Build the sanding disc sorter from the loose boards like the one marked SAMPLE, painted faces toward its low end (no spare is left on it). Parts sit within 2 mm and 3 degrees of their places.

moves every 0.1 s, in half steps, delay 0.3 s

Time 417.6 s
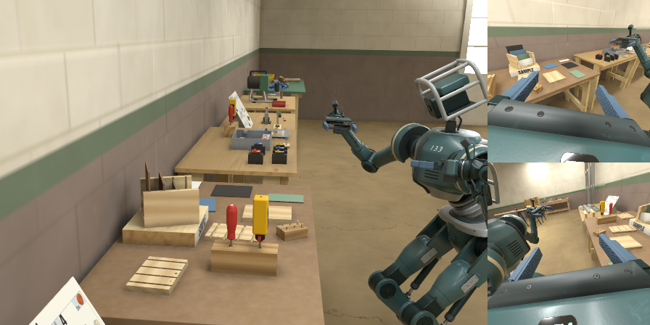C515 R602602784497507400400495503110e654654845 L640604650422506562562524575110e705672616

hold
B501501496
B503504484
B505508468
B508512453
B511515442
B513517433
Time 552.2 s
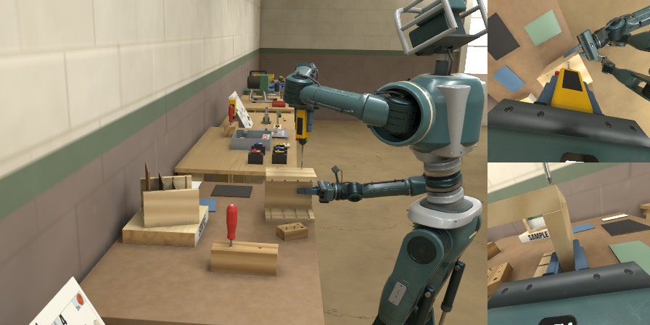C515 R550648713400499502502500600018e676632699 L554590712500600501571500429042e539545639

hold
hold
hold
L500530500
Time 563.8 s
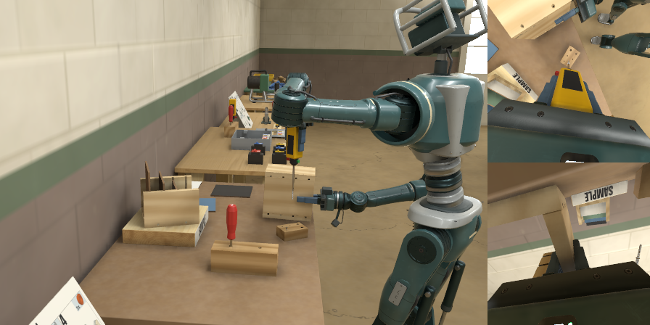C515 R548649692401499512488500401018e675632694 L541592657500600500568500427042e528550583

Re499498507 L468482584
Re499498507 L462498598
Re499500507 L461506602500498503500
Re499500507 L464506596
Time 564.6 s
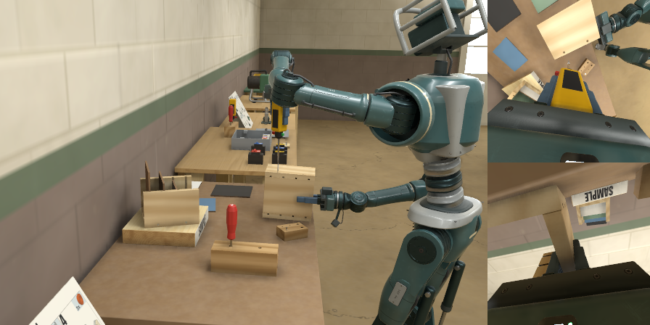C515 R548650692401499512488500401018e675633694 L529579688500600499569500428042e529542613

Re499498507
Re499498507
Re499498507 L500498500
Re499500507
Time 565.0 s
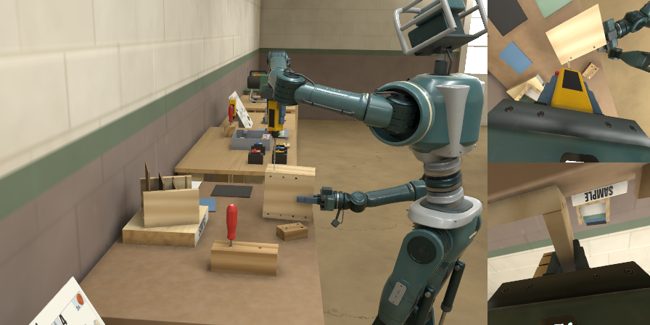C515 R548650692401499512488500401018e675632694 L527579694500600500570500428042e531541620

Re500500506 L503498500
Re500498506 L507496501
Re499498507 L511498503
Re499498507 L516500504
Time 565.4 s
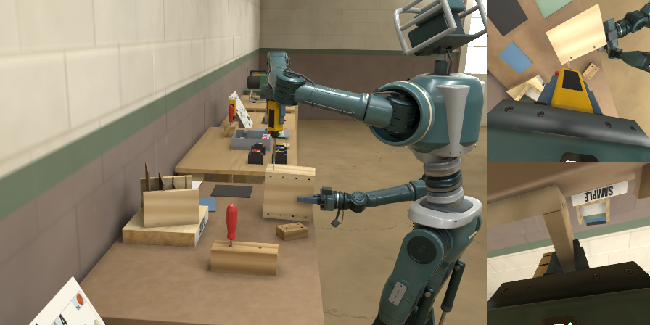C515 R548650692401499512488500401018e675632694 L527579694500600500570500428042e531541620

Re499500507 L517502503
Re499500507 L511506500
Re499498507 L506510500
Re499498507 L501514499
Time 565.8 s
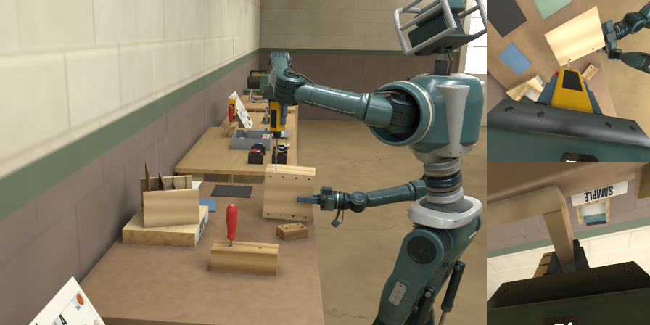C515 R548649692401499512488500401018e675632694 L529580694500600500570500428042e531542620

Re499498507 L500516500
Re499500507 L501514499
Re499498507 L501510499
Re499498507
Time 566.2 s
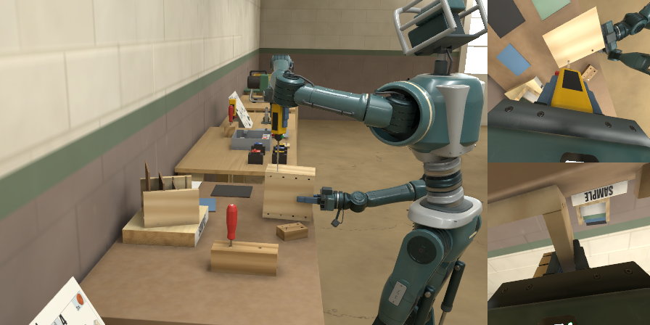C515 R548650692401499512488500401018e675632694 L530583694500600500570500428042e530543620

Re499498507
Re500500506
Re500500506
Re499498507
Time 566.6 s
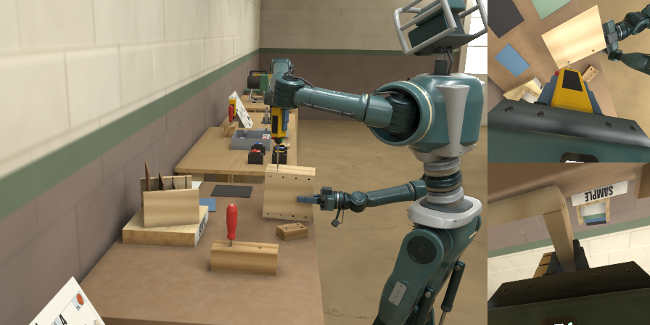C515 R548649692401499512488500401018e675632694 L530585694500600500570500428042e530544620

Re499498507
Re499498507 L501496501
Re499500507
Re499500507
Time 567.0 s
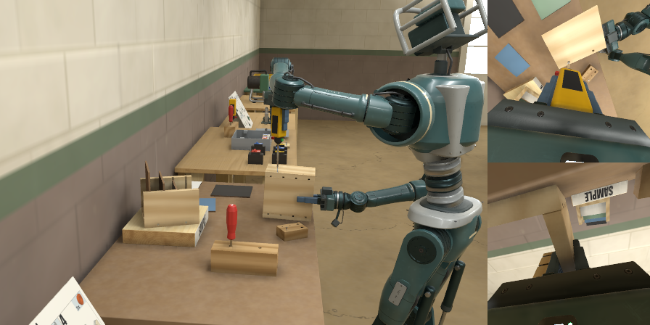C515 R548649692401499512488500401018e675632694 L530585694500600500570500428042e530544620

Re499498507
Re499498507
Re499498507
Re500500506
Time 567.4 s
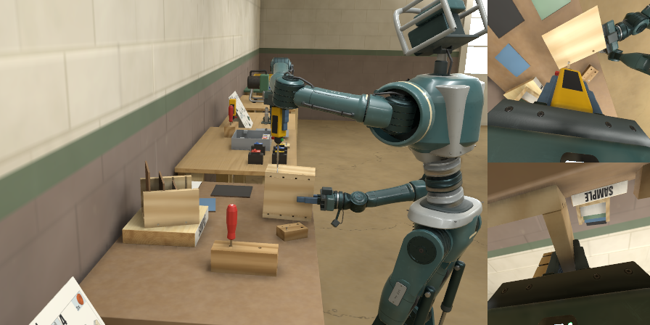C515 R548650692401499512488500401018e675633694 L530585695500600500570500428042e530544620

hold
L501500499
L501506499
L501512499
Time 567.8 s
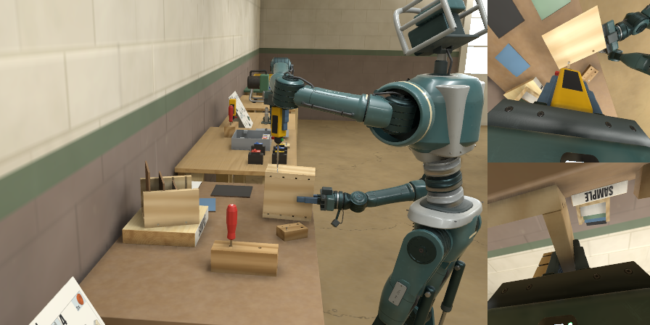C515 R548650692401499512488500401018e675632694 L530585695500600500570500428042e530544620

L501512499
L503514500
L503514500
L503516500
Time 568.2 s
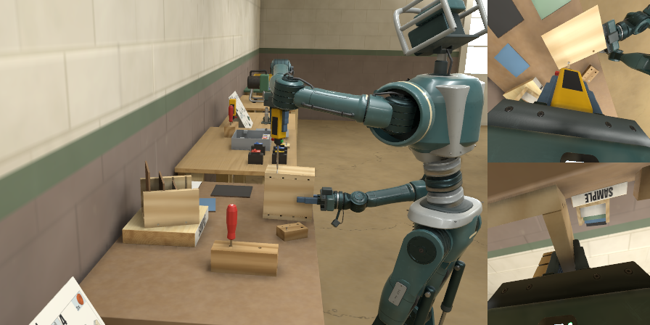C515 R548650692401500511489501401018e675633694 L530587695500600500570500428042e530545620

L503522500
L503524500
L501526499
L501528499
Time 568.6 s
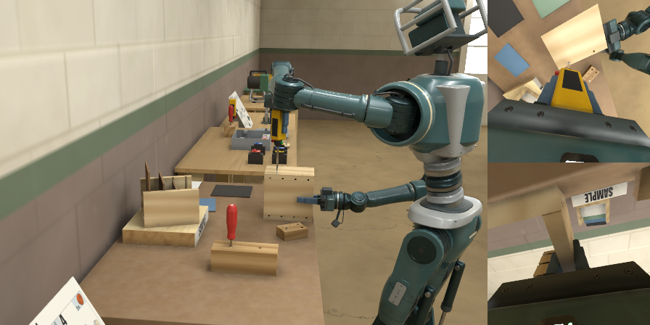C515 R548650692401500511489501401018e675633694 L530588695499600500570501429042e530545620

hold
L503530500
hold
hold
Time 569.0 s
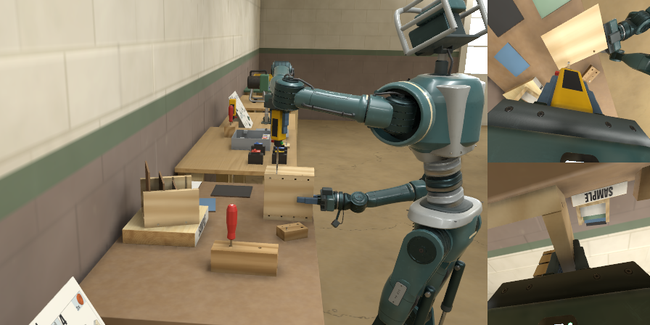C515 R548650692401499511489501401018e675632694 L530588694498600500570501429042e530545620

hold
L501528501
L501528501
L503528503
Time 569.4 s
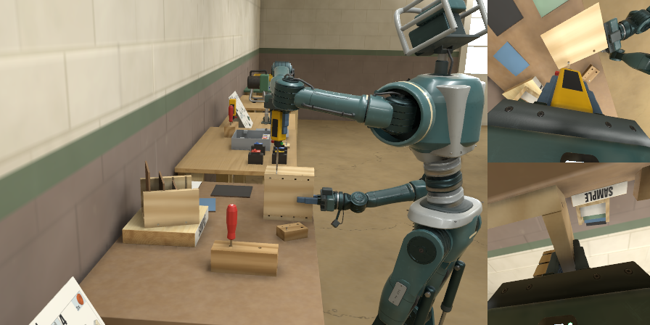C515 R548650692401499511489501401018e675632694 L530588694498600499570501429042e530545620

L503528503
L503528503
L501528501
L503530500
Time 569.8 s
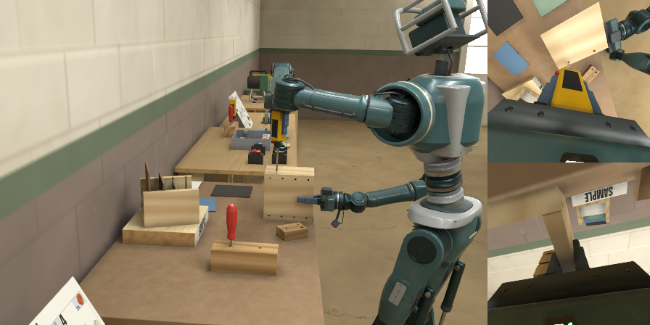C515 R548650692401499511489501401018e675633694 L530589694498600499570501429042e530546620

hold
hold
R500490500500500503500 L503528503
L503528503
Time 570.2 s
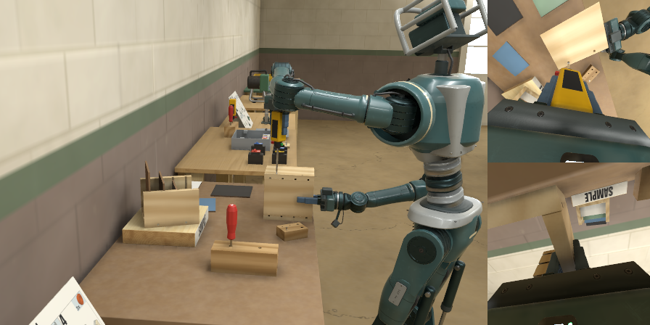C515 R548650692401499512488501401018e675633694 L530589694498600499571501429042e530546620

L503530503
hold
hold
hold
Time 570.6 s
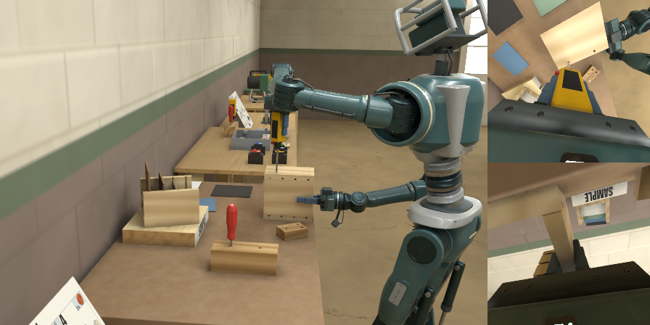C515 R548650692401499512488501401018e675633694 L530589694498600499571501429042e530546620

L504530501
hold
hold
hold
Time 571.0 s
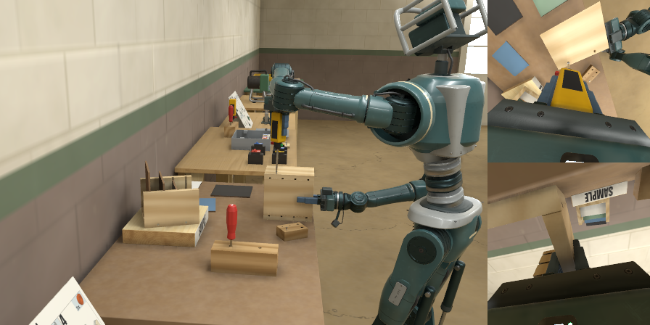C515 R548650692401499512488501401018e675633694 L530590694498600499571501429042e530546620

L503530503
hold
hold
L504530501
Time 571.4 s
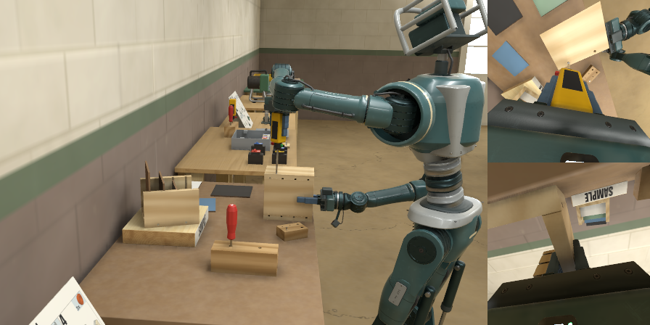C515 R548650691401499512488501401018e675633694 L530590694498600499571501429042e530546620

hold
hold
hold
L503530503
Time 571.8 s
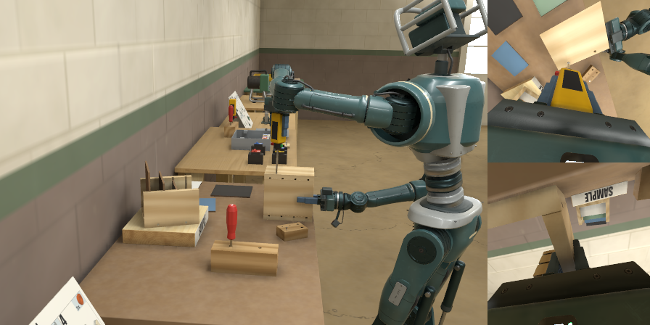C515 R548650691401499512488501401018e675633694 L530590694498600499571501429042e530547620

hold
hold
hold
L504530501
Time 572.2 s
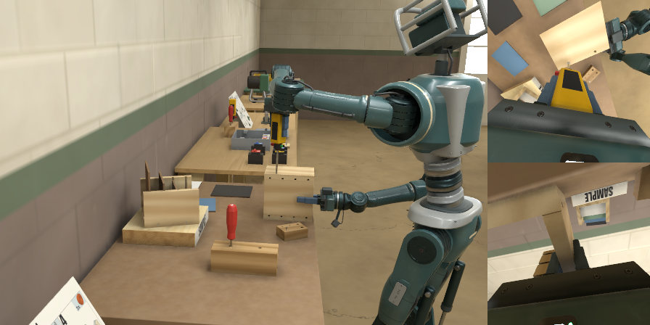C515 R548650691401499512488501401018e675633694 L530591694498600499571501430042e530547620

hold
hold
hold
Re500498506
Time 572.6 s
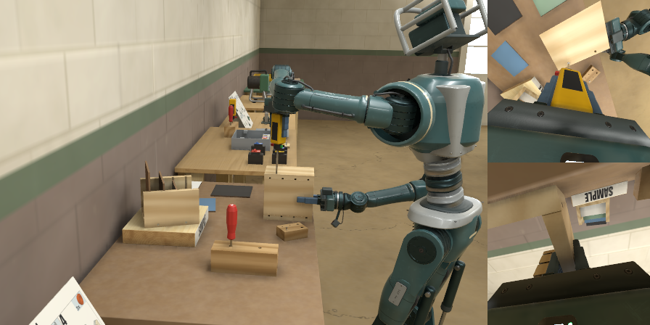C515 R548650691401499512488501401018e675633694 L530591694498600499571501430042e530547620

hold
L503528503
L503530503
hold
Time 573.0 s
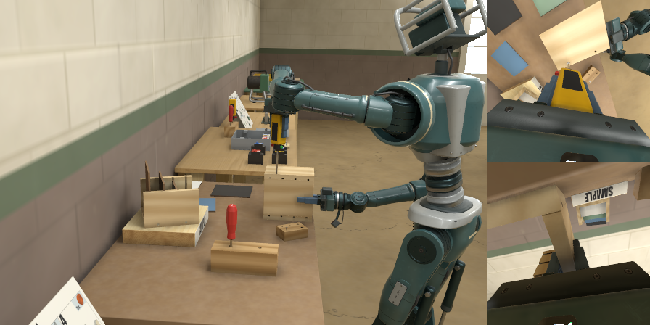C515 R548650691401499512488501401018e675632694 L530591694498600499571501430042e530547620

hold
hold
hold
L504528501
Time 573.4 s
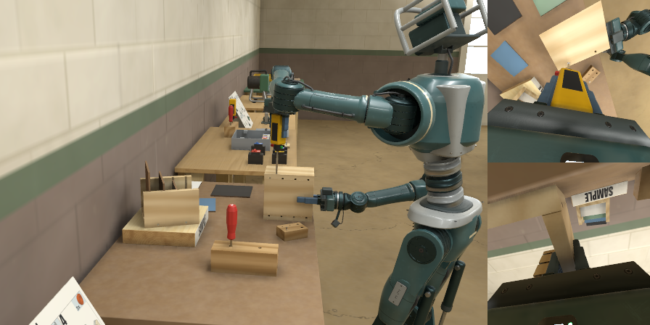C515 R548650691401499512488501401018e675632694 L530592694498600499571501430042e530547620

hold
hold
Re501500504
L503528503
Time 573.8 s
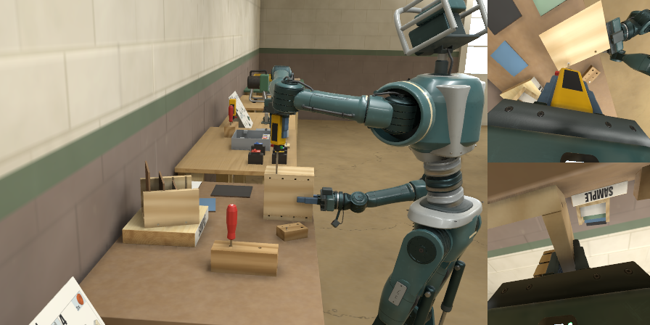C515 R548650691401499512488501401018e675632694 L530592694498600499571501430042e530547620

hold
L504530501
L504530501
hold
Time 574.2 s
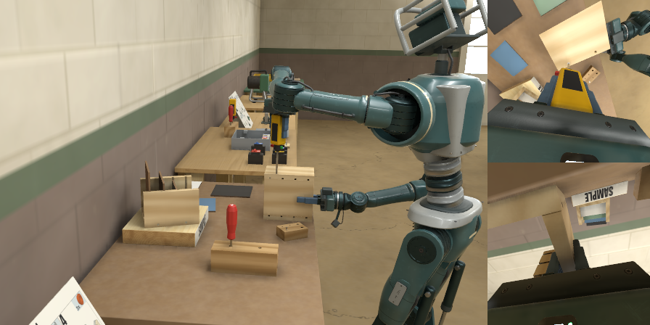C515 R548650691401499512488501401018e675632694 L530592694498600499572501430042e530547620

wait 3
Re501498507 L503524503
Re501498507 L504516501
Re501500507 L504502499
Re500500508 L507486490
Re499498510 L510476467
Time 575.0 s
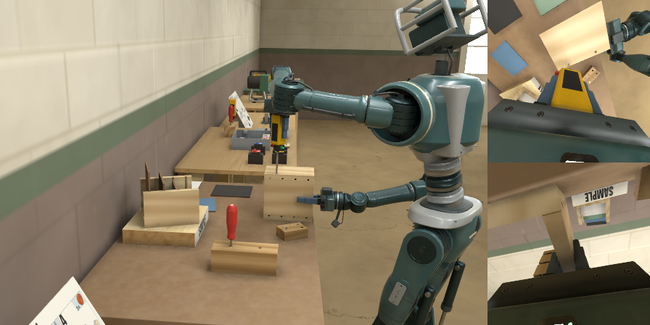C515 R548650691401499512488501401018e675632694 L530592694498600499572501430042e530547620

Re497496508 L511474441499502496500
Re499498504 L511480418
Re499498507 L514488407500502497500
Re499498507 L515492402
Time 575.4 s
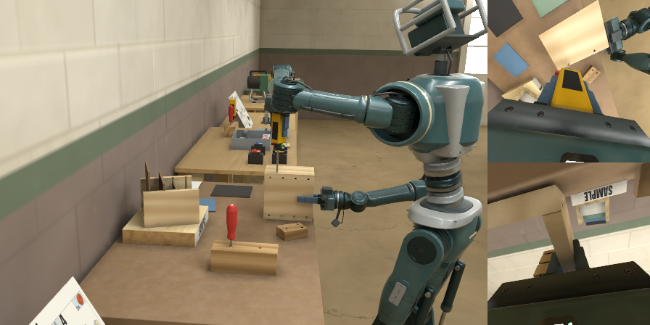C515 R548649692401499511489500401018e675633694 L531590692499600501570501428042e529547616

Re499498507 L515494402
Re499500507 L514504409500502500500
Re499500507 L511520424
Re499498507 L508548443
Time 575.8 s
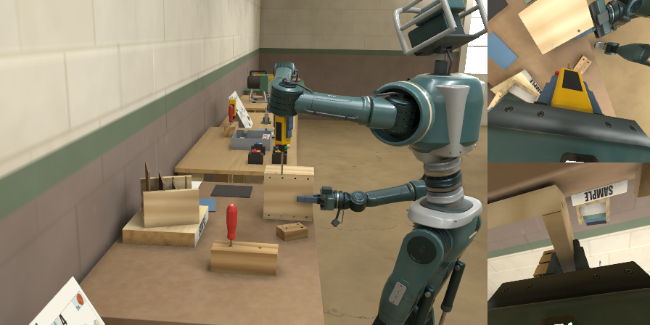C515 R548649692401499512488500401018e675632694 L533587673501600501569500428042e527547599

Re497498508 L506574460
Re497498508 L504588470
Re499500507 L504592473
Re499500507 L506588475
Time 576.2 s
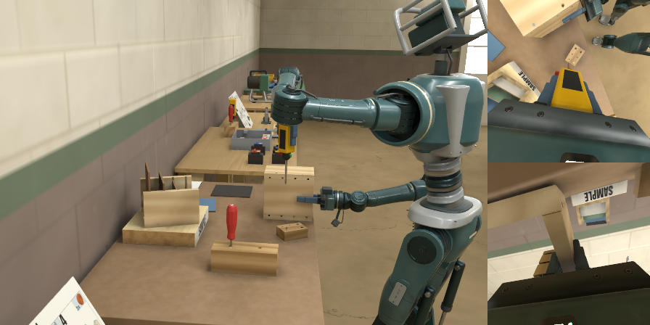C515 R548649692401499511489500401018e675632694 L535592657501600501568500427042e528550582

Re499498507 L506578475500502500500
Re499498507 L504558476
Re499498507 L503536483
Re499498507 L503514492
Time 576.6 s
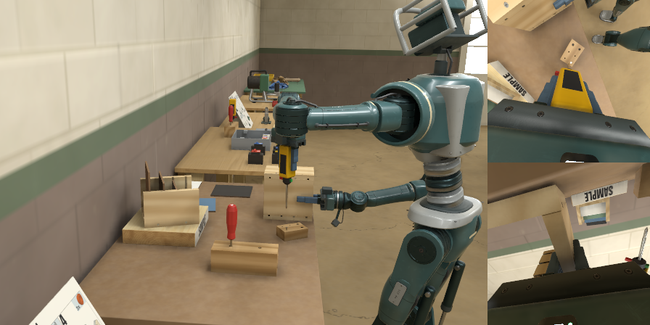C515 R548649692401500511489500401018e675633694 L535612651501600501568500427042e529557575

Re499498507
Re499500507 L500498500
Re499500507
Re499498507
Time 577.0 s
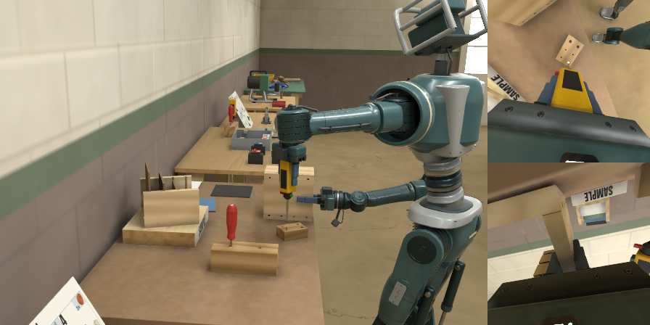C515 R548649692401500511489500401018e675632694 L536621648501600501568500426042e531560572

Re499498507
Re499498507
Re499500507 L503500500
Re499500507 L503504500
Re499498507 L501508499
Re499498507 L500510500
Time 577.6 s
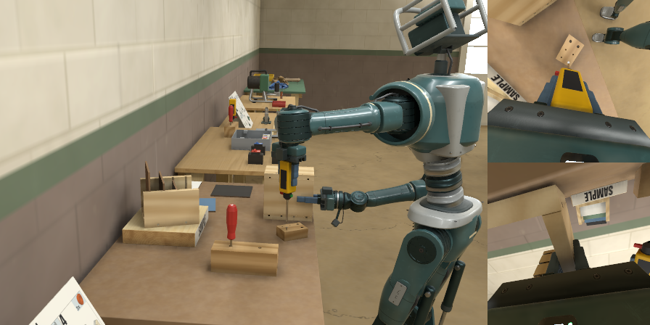C515 R548649692401499511489500401018e675632694 L536621648501600501568500426042e531560572

Re497498508 L500512500
Re497500508 L500514500
Re499498507 L500512500
Re499498507 L501514499
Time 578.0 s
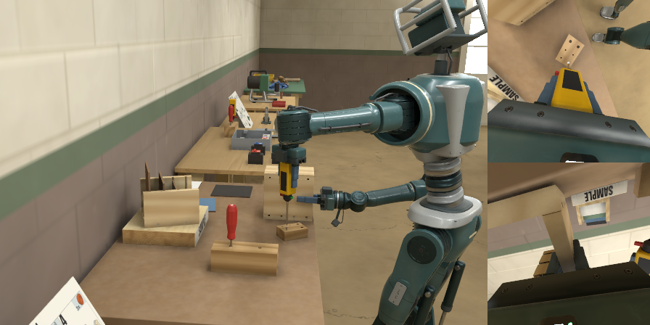C515 R548649692401499512488500401018e675632694 L536623648501600501568500426042e531560572

Re499500507 L501518499
Re499500507
Re499500507
Re499500507
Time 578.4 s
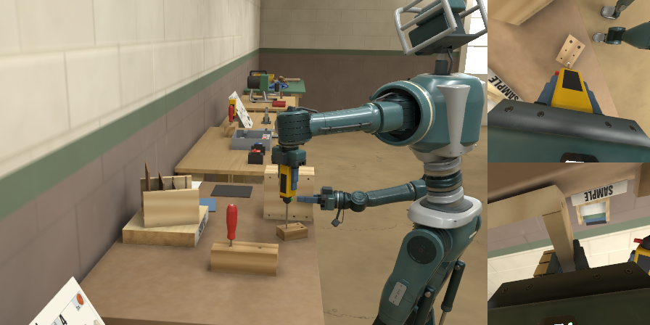C515 R548649692401499512488500401018e675632694 L536625648501600501568500426042e530561573

Re500500506
Re499498504 L503508497
Re497498506 L503498497
Re499500507 L501478499
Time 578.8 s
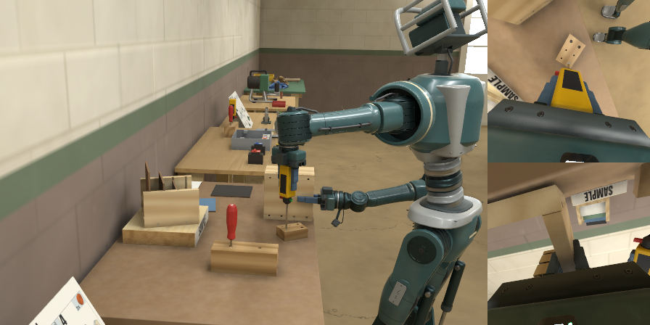C515 R548649692401499511489500401018e675632694 L535625648501600500568500427042e530561573

Re499500507 L500456500
Re499498507 L501440504
Re499498507 L506430508
Re499498507 L507416518
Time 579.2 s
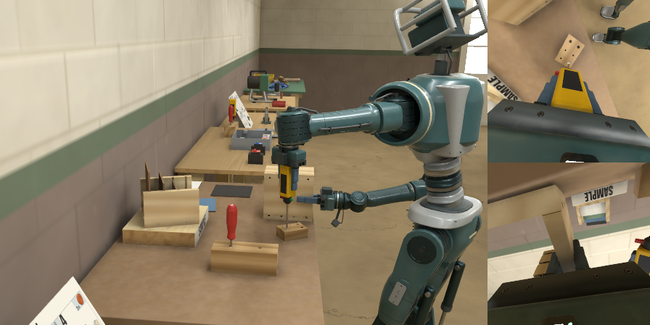C515 R548650692401499512488500401018e675633694 L536624648501600501568499426042e530561572

Re499498507 L509404525500498500500
Re499498507 L510396527
Re499498507 L509394523
Re499498507 L507390521
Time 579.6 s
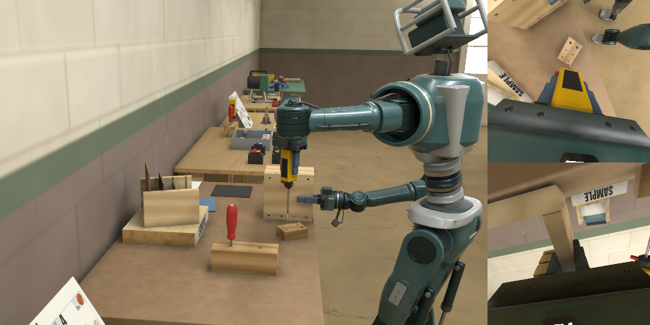C515 R548649692401499511489500401018e675633694 L536610649501600501568500426042e530556574

Re499498507 L510404530
Re499500507 L517430548
Re499500507 L524460569500498500500
Re499498507 L529486588
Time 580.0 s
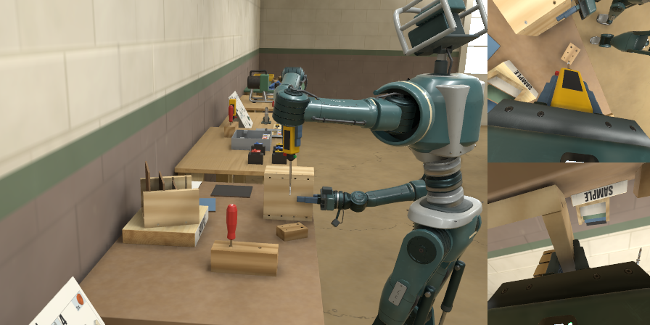C515 R548649692401499511489500401018e675632694 L538587654501600500568500427042e528548581

Re499498507 L533500600501498501500
Re499498507 L533506603
Re499500507 L531504596501498501500
Re499498507 L524502578
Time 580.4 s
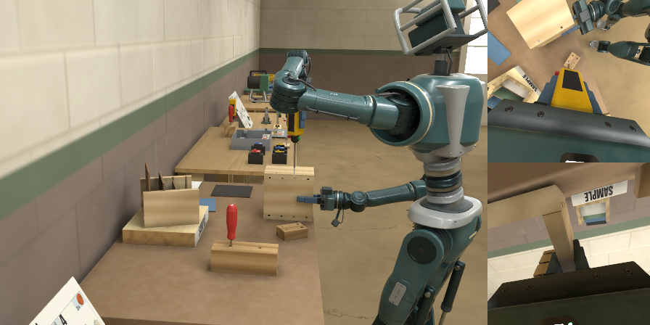C515 R548649692401499512488500401018e675632694 L543577668501600500569499428042e527542596

Re499498507 L517502551501498501500
Re499498507 L510500524
Re499500507
Re499500507
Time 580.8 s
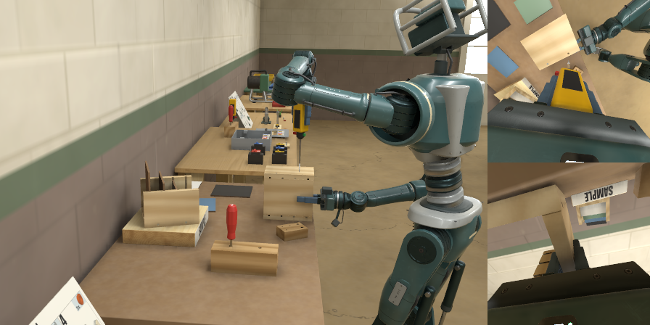C515 R548649692401499511489500401018e675632694 L549579688501600500570500428042e530540616

Re499498507
Re499498507
Re497498508
Re497500508
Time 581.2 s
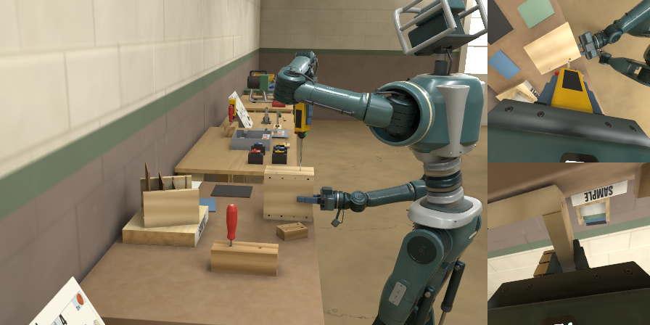C515 R548649692401499511489500401018e675633694 L550579691500600501570500429042e531540619

Re499500507
Re499500507 L503500500
Re499498507 L506504500
Re499498507 L508510500
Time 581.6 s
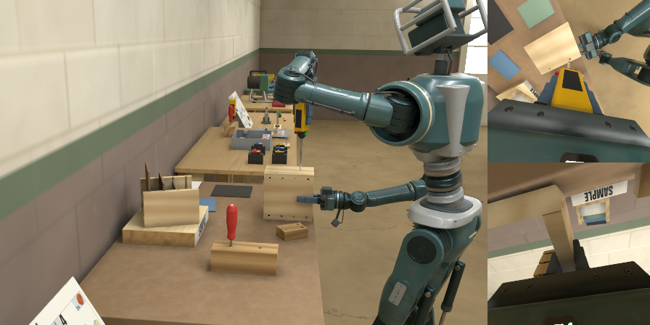C515 R548649692401499512488500401018e675632694 L550579691500600501570500429042e531540619

Re499498507 L508514500
Re499498507 L506516500
Re499498507 L503518500
Re499500507 L501518499
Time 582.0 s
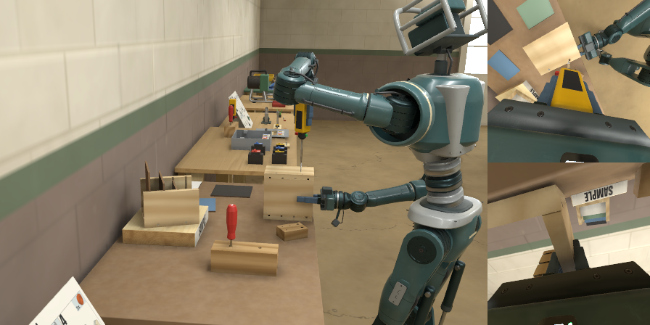C515 R548649692401499511489500401018e675632694 L551580691500600501570500429042e530541619

Re499500507 L501516499
Re499498507 L501510499
Re499498507
Re499498507
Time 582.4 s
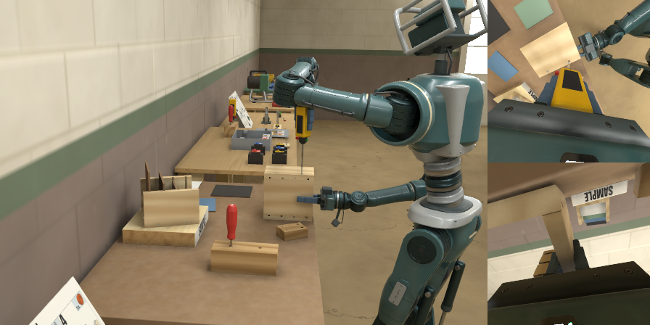C515 R548649692401499512488500401018e675632694 L552585691500600501570500429042e530543619

Re499500507
Re499500507
Re499500507
Re499498507
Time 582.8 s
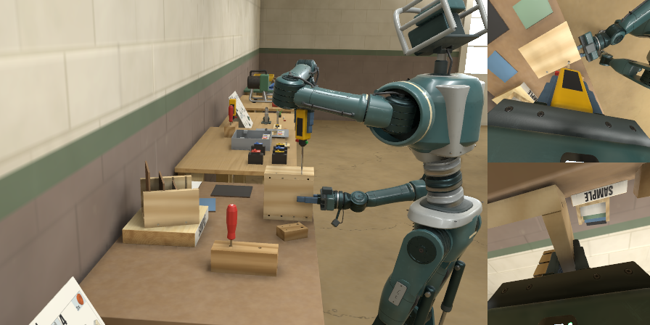C515 R548649692401499511489500401018e675632694 L552586691500600501570500429042e530544619

hold
L501502499
L501508499
L501510499
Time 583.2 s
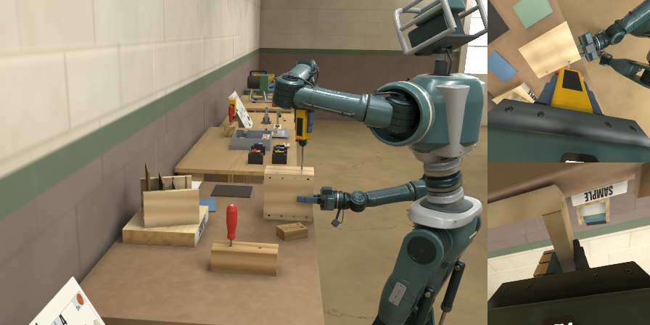C515 R548649692401499511489500401018e675633694 L552586691500600501570500429042e530544619

L500512500
L500516500
L500520500
L500522500
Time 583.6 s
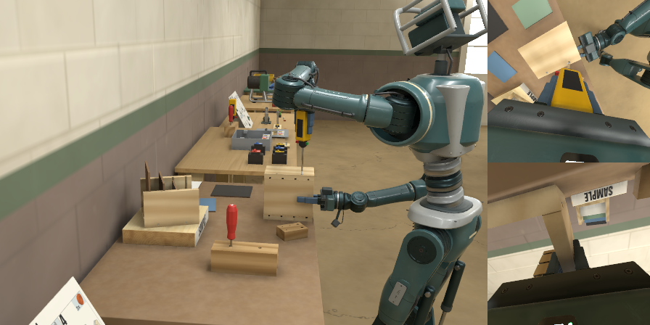C515 R548650691401499511489500401018e675632695 L552587691501600501570500429042e530544619

L500526500
hold
L500526497
L499528499
